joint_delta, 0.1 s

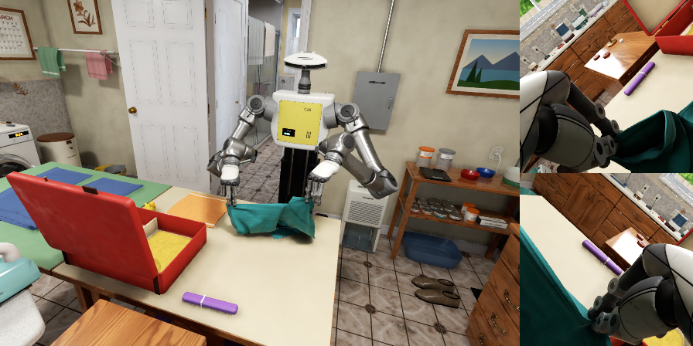R joints 28 26 -29 120 15 -84 34, 644 -144 964, 20 5 -98, 95 24 21, 0, tips 18 46 135, 27 54 136, 7 54 135, -11 46 60. L joints 37 35 -26 124 31 -88 34, 646 161 1042, 19 -7 -98, -92 34 -20, 0, tips 19 -53 131, 29 -60 137, 5 -42 130, -11 -51 131. Torso joints 751. Base. Camera 1495 225 1497, -88 -27 -40, -31 95 4

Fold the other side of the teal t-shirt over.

R500500500500500500501501t504537481i493481491m498484490r500499501 L500500500500500500500501t502475486i490528488m500500499r500499500 B500500500
